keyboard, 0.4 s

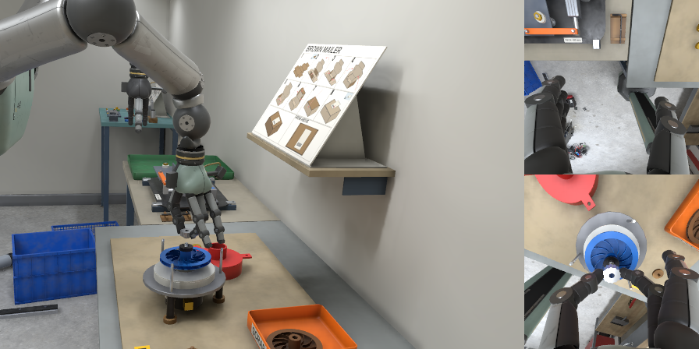R -131 384 1042, 0 100 0, 76 0 -65, 20, tips 0 -20 144, 23 79 145, 0 18 146, -23 88 140. L -376 260 1629, 0 100 0, 24 0 -97, 126, tips 0 76 145, 23 -74 147, 0 -74 147, -23 -74 147. Base. Camera 572, 2 23 97, 100 -8 0

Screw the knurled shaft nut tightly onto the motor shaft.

R> f11 x14
